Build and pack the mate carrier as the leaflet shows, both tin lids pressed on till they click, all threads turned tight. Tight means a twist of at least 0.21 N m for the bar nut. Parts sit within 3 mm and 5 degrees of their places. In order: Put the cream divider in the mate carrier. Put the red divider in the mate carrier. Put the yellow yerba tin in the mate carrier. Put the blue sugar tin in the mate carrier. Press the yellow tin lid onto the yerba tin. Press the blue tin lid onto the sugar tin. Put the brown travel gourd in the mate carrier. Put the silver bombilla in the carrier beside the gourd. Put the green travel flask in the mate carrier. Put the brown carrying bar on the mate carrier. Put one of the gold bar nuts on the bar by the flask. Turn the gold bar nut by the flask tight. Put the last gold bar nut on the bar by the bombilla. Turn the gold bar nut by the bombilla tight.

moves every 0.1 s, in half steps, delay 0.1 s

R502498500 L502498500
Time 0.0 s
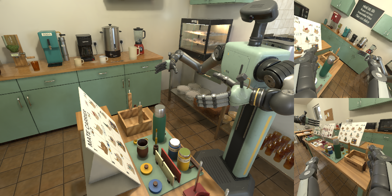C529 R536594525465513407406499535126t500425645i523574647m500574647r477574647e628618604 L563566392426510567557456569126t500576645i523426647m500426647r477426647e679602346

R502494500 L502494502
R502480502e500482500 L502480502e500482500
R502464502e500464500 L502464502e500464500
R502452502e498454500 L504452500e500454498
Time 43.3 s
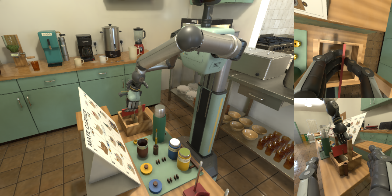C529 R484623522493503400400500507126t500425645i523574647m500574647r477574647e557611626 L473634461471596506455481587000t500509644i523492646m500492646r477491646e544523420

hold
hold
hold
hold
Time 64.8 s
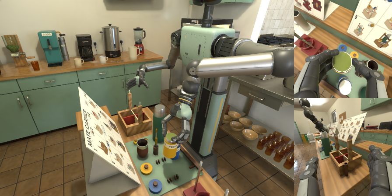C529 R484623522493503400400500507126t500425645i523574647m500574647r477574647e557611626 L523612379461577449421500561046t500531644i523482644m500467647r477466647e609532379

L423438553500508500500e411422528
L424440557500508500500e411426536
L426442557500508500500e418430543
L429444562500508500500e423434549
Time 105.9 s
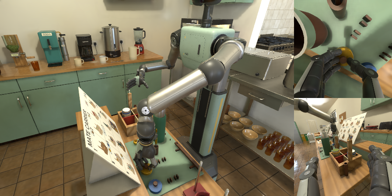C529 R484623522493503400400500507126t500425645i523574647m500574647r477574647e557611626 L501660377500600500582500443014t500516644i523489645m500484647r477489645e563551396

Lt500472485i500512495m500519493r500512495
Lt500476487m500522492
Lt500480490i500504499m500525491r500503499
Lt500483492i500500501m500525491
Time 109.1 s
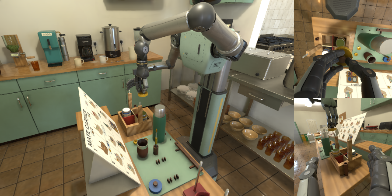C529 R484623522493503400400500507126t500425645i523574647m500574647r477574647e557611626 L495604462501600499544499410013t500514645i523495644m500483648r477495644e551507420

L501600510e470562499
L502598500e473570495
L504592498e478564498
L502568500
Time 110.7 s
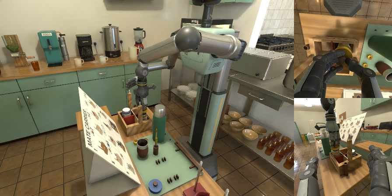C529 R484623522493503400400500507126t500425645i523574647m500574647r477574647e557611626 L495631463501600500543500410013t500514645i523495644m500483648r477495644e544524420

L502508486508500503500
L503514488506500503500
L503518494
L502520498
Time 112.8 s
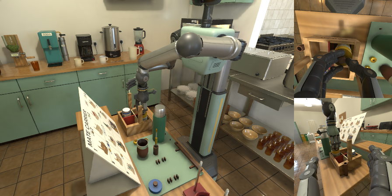C529 R483623522493503400400500507126t500425645i523574647m500574647r477574647e557611626 L495638462499600504543504410016t500514644i523495644m500481648r477495644e545530416

L504490500t500503500i500496500m500497500r500496500
L504488500t500507500i500489501m500494499r500490501
L502492500t500509500i500487502m500496499r500488502
L502494500t500506500i500489502m500499499r500489502
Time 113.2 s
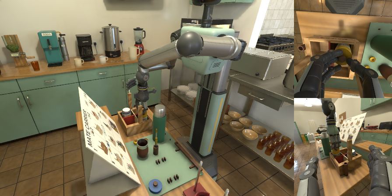C529 R484623522493503400400500507126t500425645i523574647m500574647r477574647e557611626 L495637462499600504543504410027t500520644i523486645m500476647r477486644e545529416

Lt500503501i500493502m500502500r500493502
Lm500503500
Lr500498501
hold
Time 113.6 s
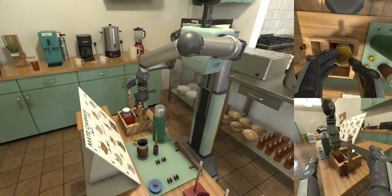C529 R484623522493503400400500507126t500425645i523574647m500574647r477574647e557611626 L495636462499600504543504410027t500523645i523479646m500478647r477479647e546528416

Li500499500
L504500498
Le498498502
hold
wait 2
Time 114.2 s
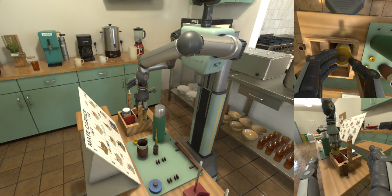C529 R484623522493503400400500507126t500425645i523574647m500574647r477574647e557611626 L495636461499600504543504410027t500523645i523479646m500478647r477479647e546528416

hold
L502502502
L500506504
L500508504
L500506502
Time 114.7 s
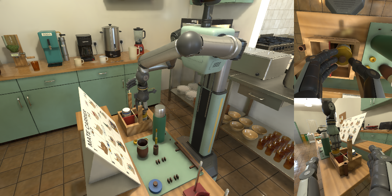C529 R484623522493503400400500507126t500425645i523574647m500574647r477574647e557611626 L495637462499600504543504410027t500523645i523478646m500478647r477479647e545529417

hold
hold
Lt500498500i500501500m500502500r500502500
Lt500494500i500505500m500505500r500505500
Lm500505500
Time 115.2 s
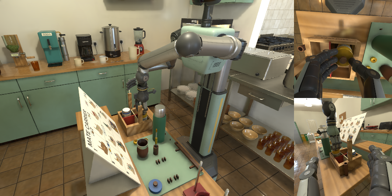C529 R484623522493503400400500507126t500425645i523574647m500574647r477574647e557611626 L495638462499600504543504410026t500523645i523479646m500479647r477480647e545529417

Lt500494500i500505500m500505500r500505500
Lt500494500i500505500m500505500r500505500
Lt500494500i500505500m500501500r500505500
L502502502t500498499i500505500r500505500
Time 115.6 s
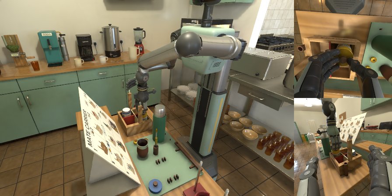C529 R484623522493503400400500507126t500425645i523574647m500574647r477574647e557611626 L495638462499600504543504410017t500518646i523484647m500484647r477485647e545529417

Lt500497499i500500499m500503499r500501500
Lt500493497i500501499m500506498r500501499
Lt500490496i500502499m500507498r500502498
Lt500489496i500503499m500507498r500503498
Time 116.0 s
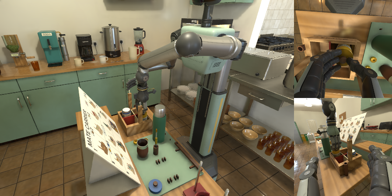C529 R484623522493503400400500507126t500425645i523574647m500574647r477574647e557611626 L495638462499600503543504410015t500517645i523488646m500484647r477489646e545529417

hold
Lm500508498r500501500
Lm500509497
Lt500492497
L502500500
L502498500
L502496500
L500496502
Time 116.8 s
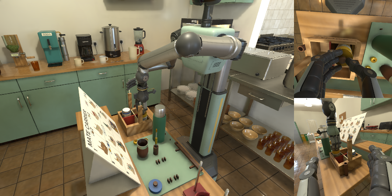C529 R484623522493503400400500507126t500425645i523574647m500574647r477574647e557611626 L494638462499600504543504410014t500515645i523490645m500483647r477491645e545529417

L498496504
L500498504
L500500502
L500502502
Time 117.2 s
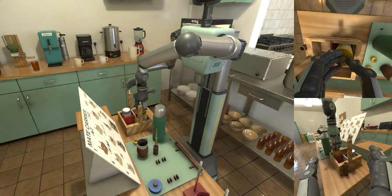C529 R484623522493503400400500507126t500425645i523574647m500574647r477574647e557611626 L494638463499600504543504410014t500515644i523490645m500483647r477491645e544529418

L502504502
hold
hold
L502498500500500500500m500511497
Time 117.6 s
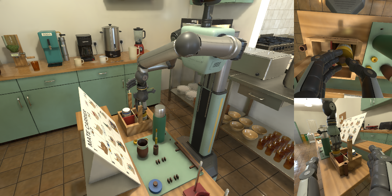C529 R484623522493503400400500507126t500425645i523574647m500574647r477574647e557611626 L494638463499600503543503410014t500514644i523490645m500483647r477491645e544529418

hold
hold
hold
Lt500494498m500510496
Lt500497499m500505498
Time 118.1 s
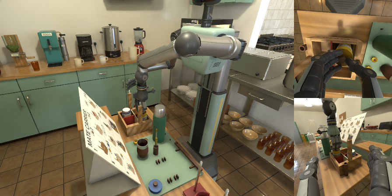C529 R484623522493503400400500507126t500425645i523574647m500574647r477574647e557611626 L494638463499600503543503410014t500515644i523490645m500483648r477491645e544529418

Lt500500499m500499500
Lt500501500i500499500r500499500
Lm500499500
Lt500501500i500498500m500499500r500498500
Lt500502500i500497500m500498500r500497500
Lt500506500i500493501m500495500r500492501
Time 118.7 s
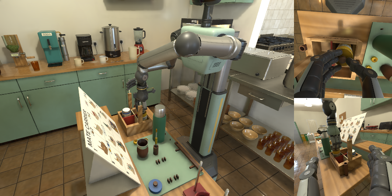C529 R484623522493503400400500507126t500425645i523574647m500574647r477574647e557611626 L494638463499600503543503410018t500517645i523488645m500480648r477490645e544529418

Lt500508500i500492501m500497499r500490501
Lt500508500i500493501
Lt500506500i500495501m500500499r500495501
Lm500501500
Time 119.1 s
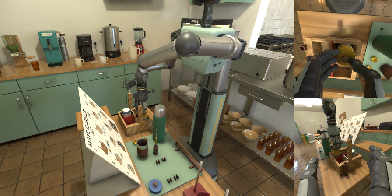C529 R484623522493503400400500507126t500425645i523574647m500574647r477574647e557611626 L494638463499600503543503410029t500525645i523480646m500478647r477480646e544529418

Lt500499500
Lr500499500
Lt500497500
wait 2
L504504498
L506508497502500502500
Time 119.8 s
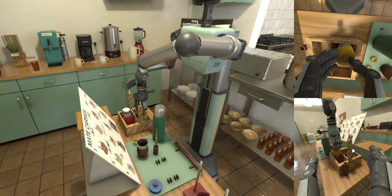C529 R484623522493503400400500507126t500425645i523574647m500574647r477574647e557611626 L494638463499600503543503410027t500523645i523479647m500479647r477479647e544529418

L506508495
L508508495
hold
Lt500502501
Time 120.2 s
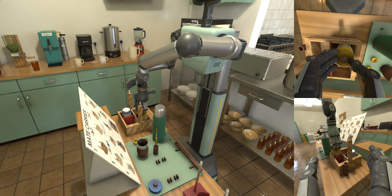C529 R484623522493503400400500507126t500425645i523574647m500574647r477574647e557611626 L494638463498600504543504410025t500521644i523479647m500479647r477479647e545530417

hold
Lt500503502
Lt500504502
hold
Lt500502501m500503500
Lt500500501m500506498
Lm500506498
Lm500506498
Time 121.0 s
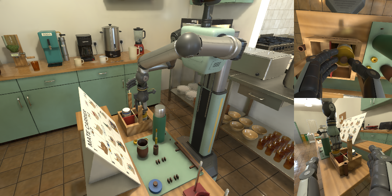C529 R484623522493503400400500507126t500425645i523574647m500574647r477574647e557611626 L494638463499600504543504410021t500521644i523479647m500482646r477479647e545530417

Lm500505499
hold
Lm500504499
hold
hold
hold
L504506500
L504504500
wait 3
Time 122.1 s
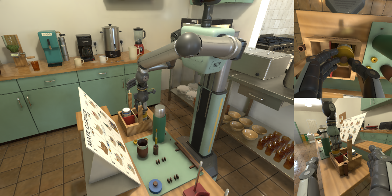C529 R484623522493503400400500507126t500425645i523574647m500574647r477574647e557611626 L494638462499600504543504410017t500520645i523479647m500485646r477479647e545530417

Lt500494500m500505499
hold
Lm500505498
Lt500496500m500506498
hold
Lt500498500
hold
hold
hold
L504504500
L504502500
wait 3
L504502500t500492498
hold
hold
Lm500507497
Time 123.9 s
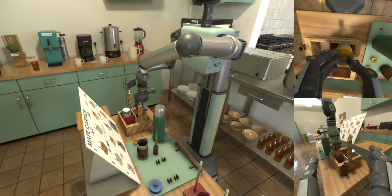C529 R484623522493503400400500507126t500425645i523574647m500574647r477574647e557611626 L494638462499600504543504410015t500517645i523479647m500485646r477479647e545530417

Lt500494499
Lt500495499
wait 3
L504498502
L504494502
L502490502
L500488500
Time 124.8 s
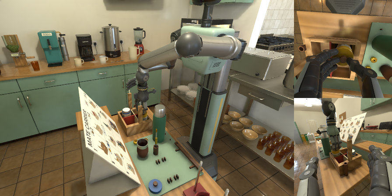C529 R484623522493503400400500507126t500425645i523574647m500574647r477574647e557611626 L494637463499600504543504410015t500517646i523479647m500485646r477479647e545529417

L498492502t500494498
L498496504t500493498
L498496504
hold
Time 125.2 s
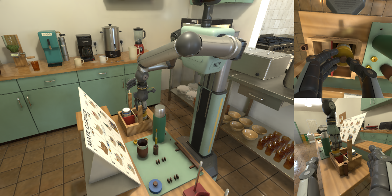C529 R484623522493503400400500507126t500425645i523574647m500574647r477574647e557611626 L494637463499600504543504410014t500517646i523479647m500485646r477479647e544529417

Lt500493498
hold
hold
hold
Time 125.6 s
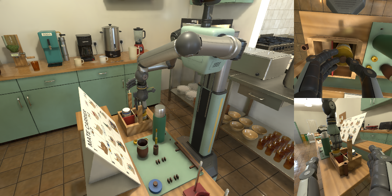C529 R484623522493503400400500507126t500425645i523574647m500574647r477574647e557611626 L494636464499600504543504410014t500516646i523479647m500484646r477479647e544529417

hold
hold
hold
hold
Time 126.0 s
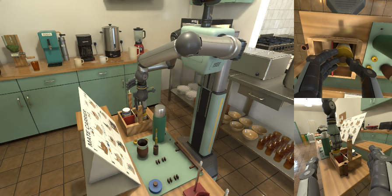C529 R484623522493503400400500507126t500425645i523574647m500574647r477574647e557611626 L494636464499600504543504410014t500516646i523479647m500484646r477479647e544529417

hold
hold
hold
hold
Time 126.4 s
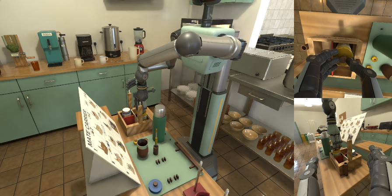C529 R484623522493503400400500507126t500425645i523574647m500574647r477574647e557611626 L494636463499600504543504410014t500516646i523479647m500484646r477479647e544529417

L504498498500500498500
hold
L504500498498500498500
L504500498498500498500
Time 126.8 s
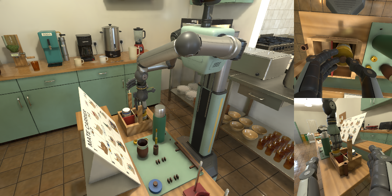C529 R484623522493503400400500507126t500425645i523574647m500574647r477574647e557611626 L494637463500600504543503410014t500516646i523479647m500484646r477479647e544529418

hold
L502500498
hold
L504502498
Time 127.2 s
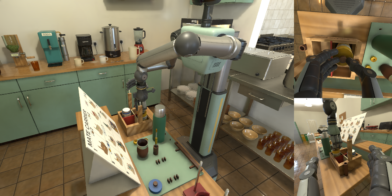C529 R484623522493503400400500507126t500425645i523574647m500574647r477574647e557611626 L494637463501600503543503410014t500516646i523479647m500484646r477479647e544529418

L504502500
L504502500
L502500500
hold
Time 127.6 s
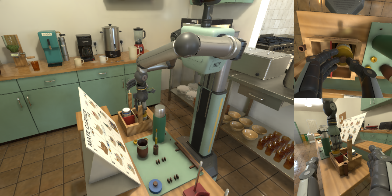C529 R484623522493503400400500507126t500425645i523574647m500574647r477574647e557611626 L494638463500600503543503410014t500516646i523479647m500484646r477479647e544530418

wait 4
L504496498
L502496498
hold
L502498498
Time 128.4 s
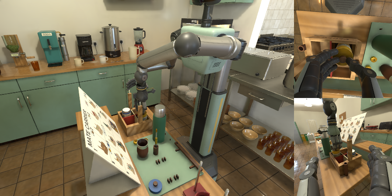C529 R484623522493503400400500507126t500425645i523574647m500574647r477574647e557611626 L494638463501600503543503410014t500516646i523479647m500484646r477479647e544530418

hold
L504500498
L504502500
hold
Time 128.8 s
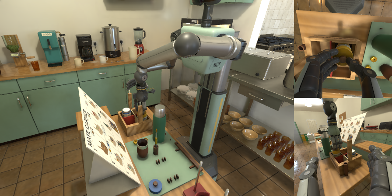C529 R484623522493503400400500507126t500425645i523574647m500574647r477574647e557611626 L494638463500600503543503410014t500516646i523479647m500484646r477479647e544530418

L502500500
L502500500500500498500
hold
hold
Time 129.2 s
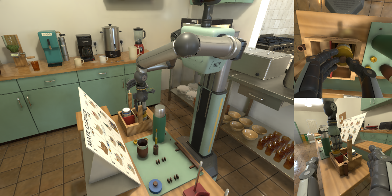C529 R484623522493503400400500507126t500425645i523574647m500574647r477574647e557611626 L494638463501600503543502410014t500516646i523479647m500484646r477479647e543530419

Lt500505499m500497499
Lt500503499
Lt500503499
L502500498t500504499m500496500
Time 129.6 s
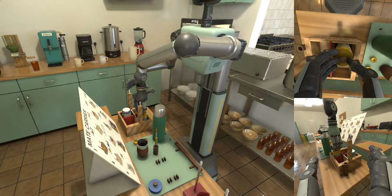C529 R484623522493503400400500507126t500425645i523574647m500574647r477574647e557611626 L494638463501600503543502410019t500518645i523479647m500481645r477479647e543530419

Lt500505500m500495501
Lt500507501m500495501
Lt500509501
Lt500510502
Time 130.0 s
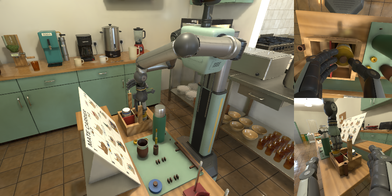C529 R484623522493503400400500507126t500425645i523574647m500574647r477574647e557611626 L493638463501600503543502410030t500524645i523479647m500476646r477479646e543530419

Lt500510502
Lt500511501
Lt500510501m500499500
Lt500503500
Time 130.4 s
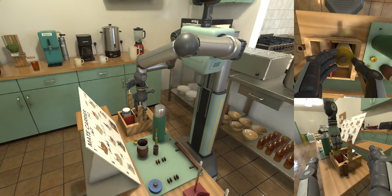C529 R484623522493503400400500507126t500425645i523574647m500574647r477574647e557611626 L493638463501600503543502410041t500534646i523479647m500476646r477479646e543530419

Lt500496499
Lt500493499
L504490500
L504472500
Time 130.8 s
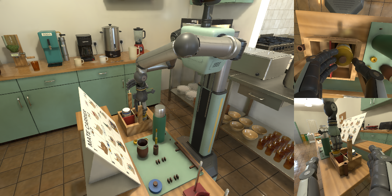C529 R484623522493503400400500507126t500425645i523574647m500574647r477574647e557611626 L494638463501600503543502410037t500530645i523479647m500475646r477479646e543530419

L502446500
L502418500t500498500e514448498
L504398498m500500501e520436498
L505392493e524436497
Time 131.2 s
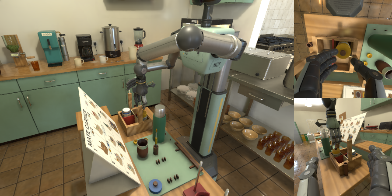C529 R484623522493503400400500507126t500425645i523574647m500574647r477574647e557611626 L494622462501600503543502410035t500528645i523479647m500475646r477479646e547520418

L508396479500498500500e531440490
L511410451500494500500
L516436424500490500500
L519476403500488500500
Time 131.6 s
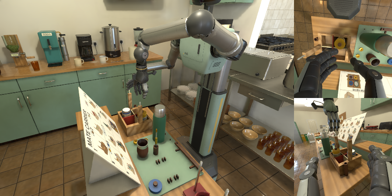C529 R484623522493503400400500507126t500425645i523574647m500574647r477574647e557611626 L495603453500600503547502412035t500528645i523479647m500475647r477479646e556509412

L520506391498486500500
L520524389498486498500e538514458
L518534393498486500500e534518462
L519540399498486500500e532524462
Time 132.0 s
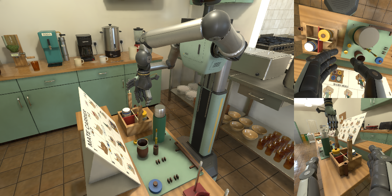C529 R484623522493503400400500507126t500425645i523574647m500574647r477574647e557611626 L499607430500600502556502417035t500528645i523479647m500475647r477479646e565512402

L519544399498486500500e530528464
L519546397500486500500e527530469
L519546399500486500500e523530473
L519546401498486500500
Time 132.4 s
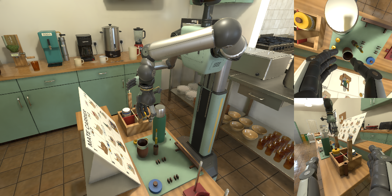C529 R484623522493503400400500507126t500425645i523574647m500574647r477574647e557611626 L503617408501600502564501423035t500528645i523479647m500475647r477479646e571518395

L517546401498486502500
L517546401498486502500e516546478
L519550401498486500500e510548483
L519556403498486500500e501546490
